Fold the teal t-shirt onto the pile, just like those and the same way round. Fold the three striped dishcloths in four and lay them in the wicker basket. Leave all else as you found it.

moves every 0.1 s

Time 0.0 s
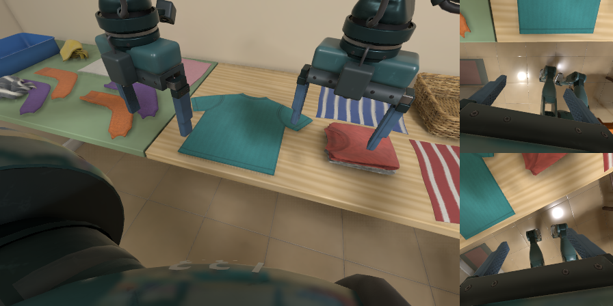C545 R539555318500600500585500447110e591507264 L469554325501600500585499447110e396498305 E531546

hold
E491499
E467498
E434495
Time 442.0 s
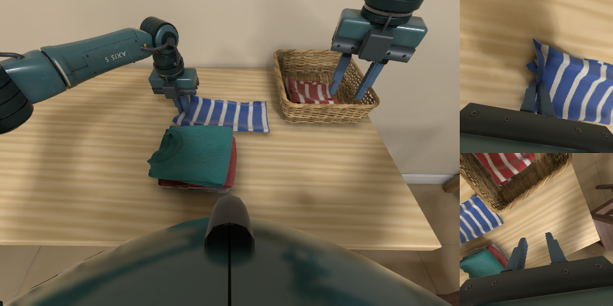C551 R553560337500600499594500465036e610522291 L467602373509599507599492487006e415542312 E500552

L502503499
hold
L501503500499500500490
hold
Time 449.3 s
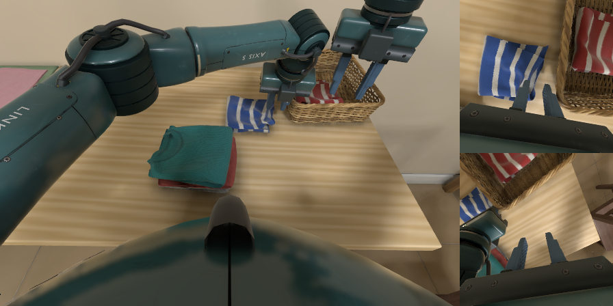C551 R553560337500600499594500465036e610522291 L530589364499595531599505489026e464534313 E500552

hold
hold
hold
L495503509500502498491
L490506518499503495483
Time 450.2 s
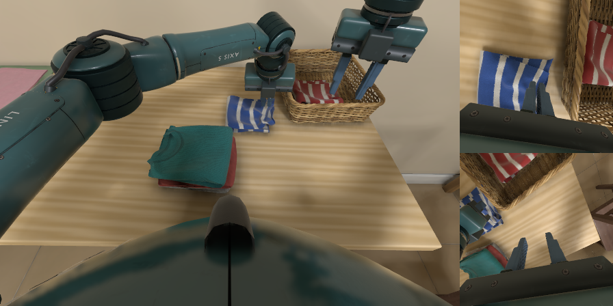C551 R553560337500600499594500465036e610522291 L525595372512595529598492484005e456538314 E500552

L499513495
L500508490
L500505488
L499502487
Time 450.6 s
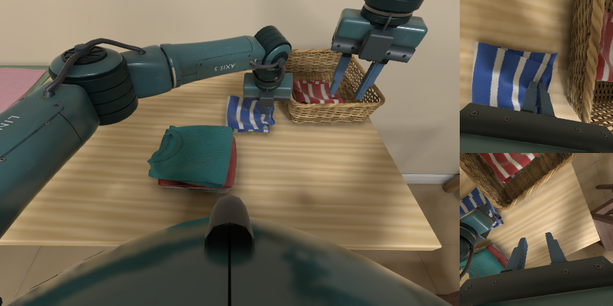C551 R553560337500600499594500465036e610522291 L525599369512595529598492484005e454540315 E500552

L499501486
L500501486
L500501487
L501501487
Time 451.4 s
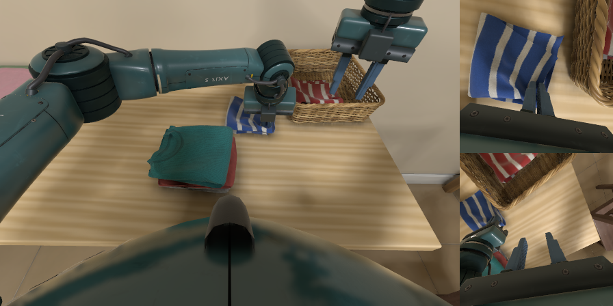C551 R553560337500600499594500465036e610522291 L525600357512595530598492484005e448540316 E500552

L500500486
L500500487
L500498487e496502500
L500495486
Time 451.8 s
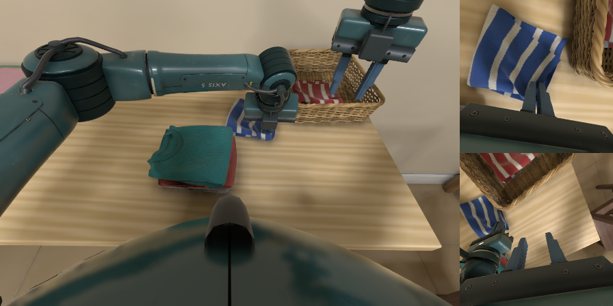C551 R553561337500600499594500465036e610522291 L525600351512595530598492484005e446540316 E500552

L499488488
L496480491
L492472496
L487467502
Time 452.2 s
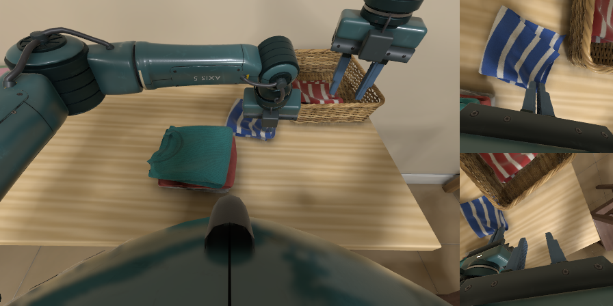C551 R553561337500600499594500465036e610522291 L523592347512595530598492484005e443536316 E500552

L482465509
L480468512
L487480509
hold
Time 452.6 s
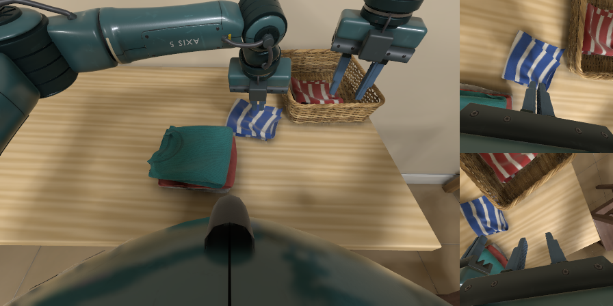C551 R553561337500600499594500465036e610522291 L516579351513595530598492484005e437530316 E500552

L500499500
L500500500
L499499500
L495497500499500501500
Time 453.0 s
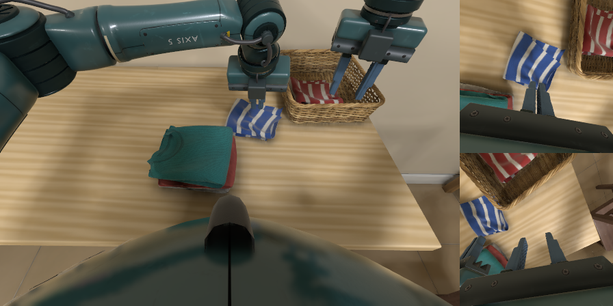C551 R553561337500600499594500465036e610522291 L515579351512595530598492484005e436529316 E500552

L490492499498500501500
L483487499497499502500
R499500500 L476483498497498502500
R496502502500500499500 L471479497496498503500
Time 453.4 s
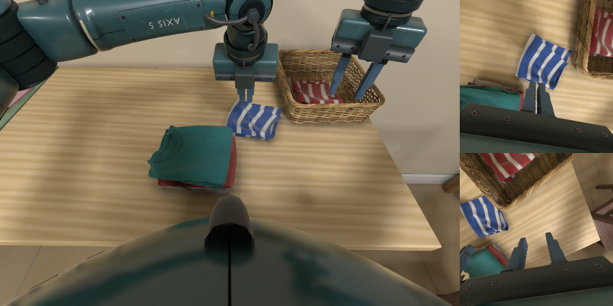C551 R553561337500600499594500465036e610522291 L507573350509596526599494486005e432527316 E500552

R492504504500499499500 L468478496495498503500
R487507507500499498500 L466479495495498503500
R482509509500498498500 L465482494495498503500
R477509512500498498500 L465485493495498503500
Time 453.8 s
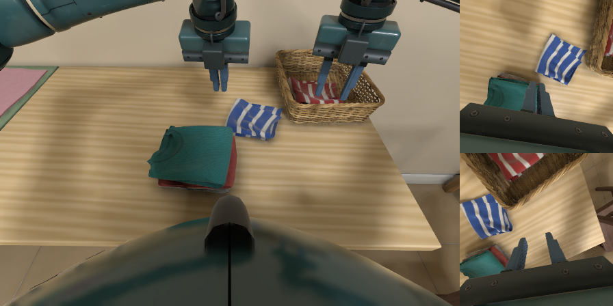C551 R547564340502600499594497467036e606522295 L493565348504598520599498489005e422522313 E500552

R476509515500498498503 L465489493495498503505
R476509518500499497500 L466490492495498502500
R476510519500499497500 L465491491496498501507
R475509518499498498500 L465492490496498501500
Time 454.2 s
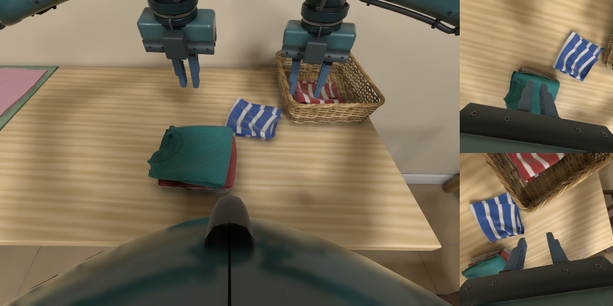C551 R536568348506600498595493469039e594523303 L478560345501599514600500492014e411521310 E500552

R476509518500498498500 L465493488496498501504
R476509518500499498500 L465492487496498500500
R476510518500499498500 L464493486496498500504
R476511516500499498500 L463494485496498500500
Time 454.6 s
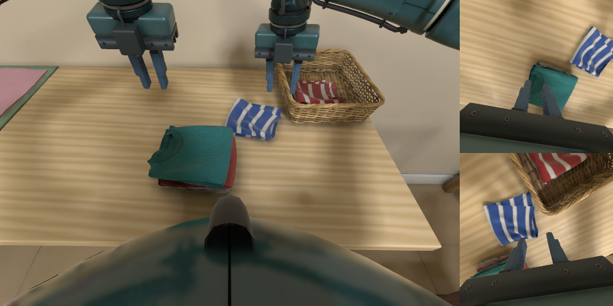C551 R526572356509600497595490471039e581524310 L463558340501600508600500495022e399521303 E500552

R477512514500499498500 L463495485496498501504e473496479
R476513513500499499500 L463495483496498501500e473496477
R476514513500499499500 L464496482496499500503e474499476
R476516512500499499500 L466497483496499500500
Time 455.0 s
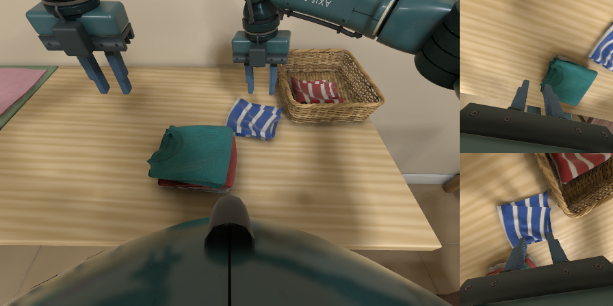C551 R516577361512599497595488472039e568526314 L447555333500600503600500497029e387520294 E500552

R476518511 L470498485497498500500
R476519511500499499500 L477499488497499500500
R477519511 L484500492498499501500
R479518509501500499500 L491500496
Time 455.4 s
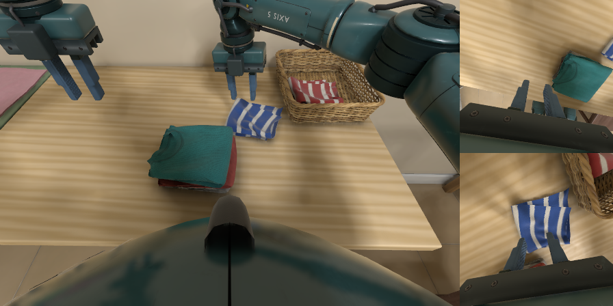C551 R506585366513599496595487473039e554530315 L438555328500600500600500499029e380521287 E500552

R482516508501500499500
R486513505
R491509504
R496504502
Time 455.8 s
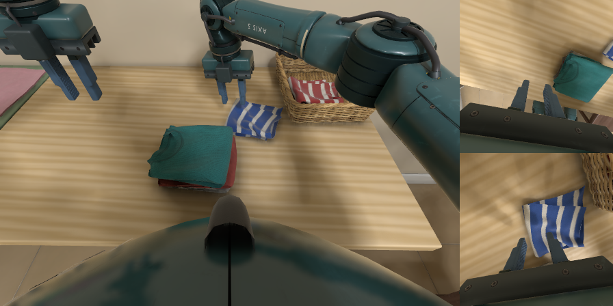C551 R501590368514599497595486473039e545533315 L438555328499600500600501499029e380522286 E500552

hold
R500500500
hold
R500501500
R500507500
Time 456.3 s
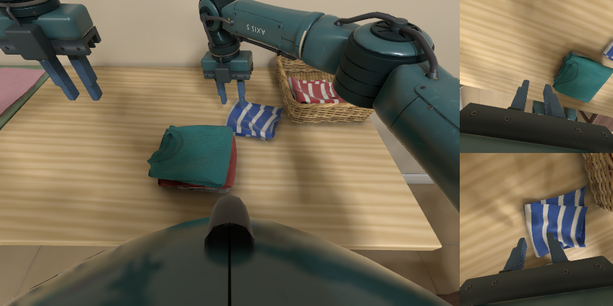C551 R501591368514599497595486473039e544533315 L438555328499600500600501499029e380521286 E500552

R499512499
R499515499499499500500
R499515499
R500516499
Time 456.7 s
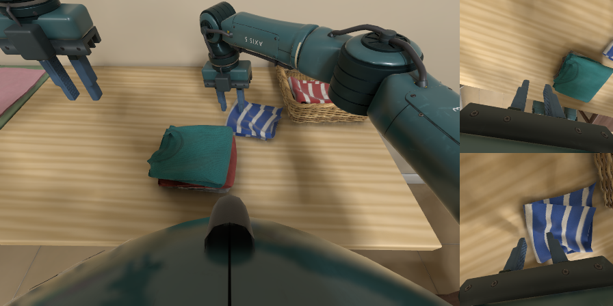C551 R500597367514599496596486474039e544536314 L438555328499600500600501499029e380521286 E500552

R499514499
R499508500
hold
hold
hold
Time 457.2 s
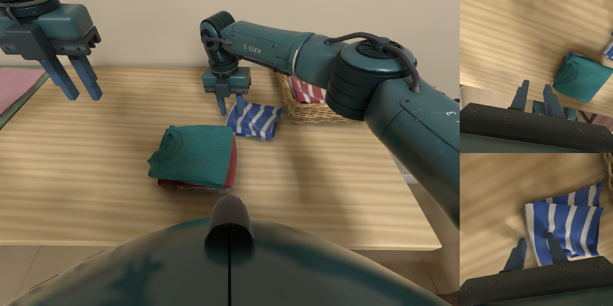C551 R500600367514599496596486474039e543538314 L438555328499600500600501499029e380521286 E500552

R500502500
R501504500
R501506499
R501506500
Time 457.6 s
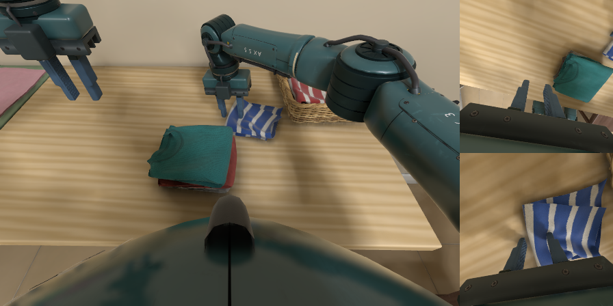C551 R500602367514599496596486474039e543539314 L438555328499600500600501499029e380522286 E500552

R500506500
R500505500 L500501500
R500504500
hold
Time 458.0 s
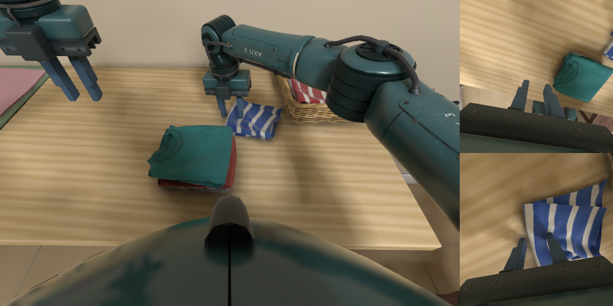C551 R500602367513599496596486474038e544539314 L438555328499600500600501499029e380522286 E500552

R500503500
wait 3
R500502500500500500497
R501502500
R503502500500500499495
R504502499
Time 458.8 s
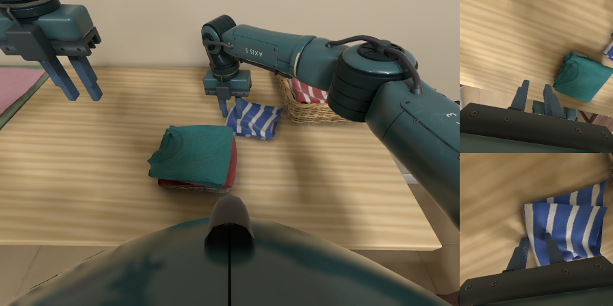C551 R500602367513599496596487474031e544539314 L438555328500600500600500499029e380522286 E500552

R505502499500500499495
R505502499
R505502500500500499493
R505502500
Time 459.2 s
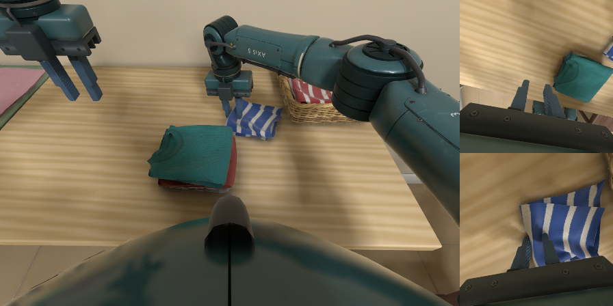C551 R502602367513599497596486474020e546539315 L438555328500600500600500499029e380522286 E500552

R504502499500500500496
R504502499
R503502499499500500495
R504502499
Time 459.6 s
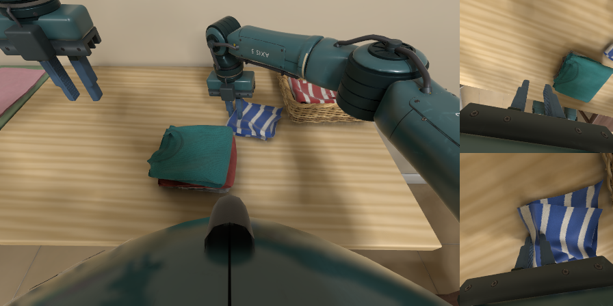C551 R503602367513599496596487474013e548539315 L438555328499600500600501499029e380522286 E500552

R503502499500500499496
R503502499
R503502500500500500494
R503502500
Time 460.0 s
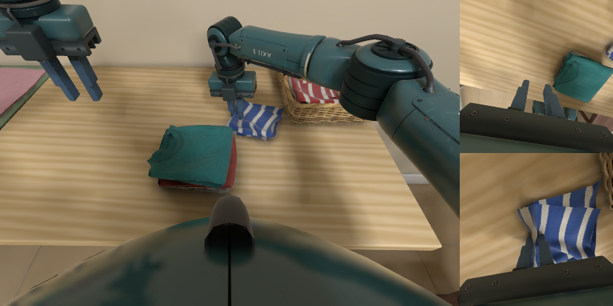C551 R504602366514599497596486474010e549539315 L438555328500600500600500499029e380522286 E500552

R503502499500500500495
R502503499
hold
hold
R500503499
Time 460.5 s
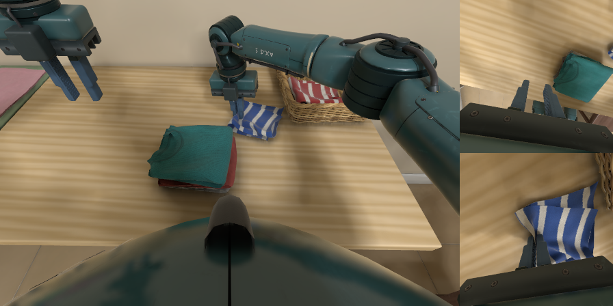C551 R505602366514599497596486474005e550539315 L438555328499600500600501499029e380522286 E500552

R500502499499500500490
hold
hold
hold
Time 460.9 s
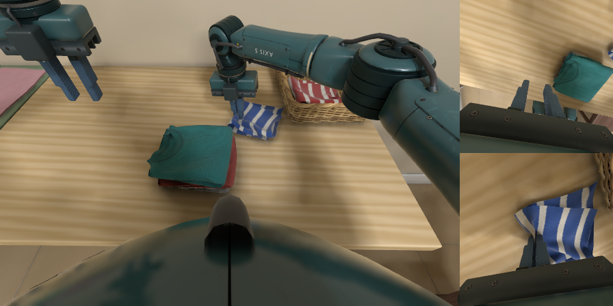C551 R505602366514599496596486474003e550539315 L438555328499600500600501499029e380522286 E500552

R499502500
R500503500
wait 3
R500498500
R500494500
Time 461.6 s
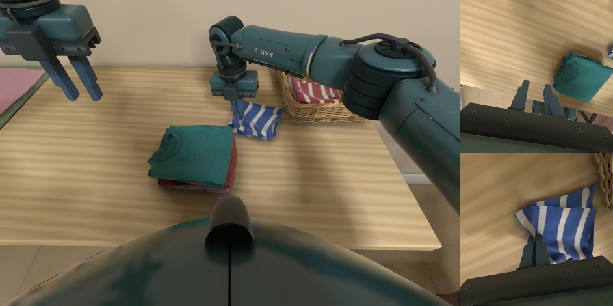C551 R505601366514599496596486474003e550539315 L438555328499600500600501499029e380522286 E500552

R501489499
R502484499500501501500
R503480499
R504479500
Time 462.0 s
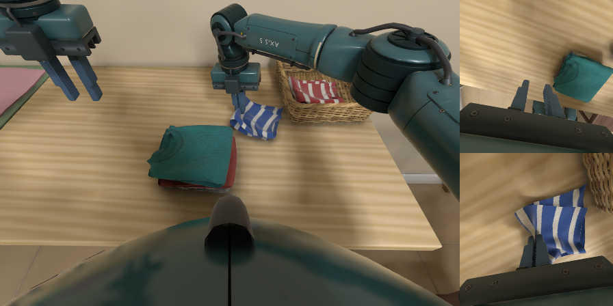C551 R506595366513599496595486473003e552535315 L438555328499600500600501499029e380522286 E500552

R506479499
R507479498500500501500
R508480498
R508480498
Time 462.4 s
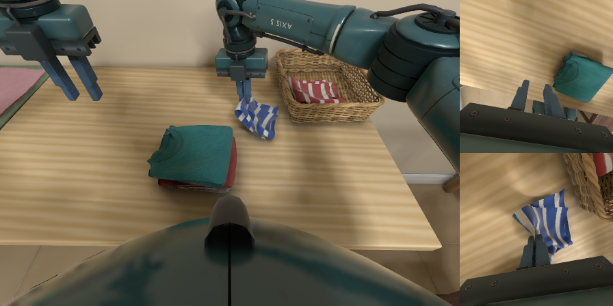C551 R509587365512599496596487473003e557531315 L438555328499600500600501499029e380522286 E500552

R508480498500500501500
R508480497500499501500
R508479497500499501500
R508479498500499501500
